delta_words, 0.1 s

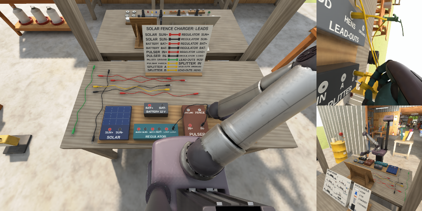R 458 684 220, 51 61 -60, 76 0 65, 0, tips 18 35 106, 18 56 109, 6 46 63, -10 42 56, -22 42 51. Base. Head 0 62. Camera 1643, 0 88 47, 100 0 0

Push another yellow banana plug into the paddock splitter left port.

R right 3 down 6 near 1 close 1t503523483i506476479m500500500r500499501l501500501 B500500500
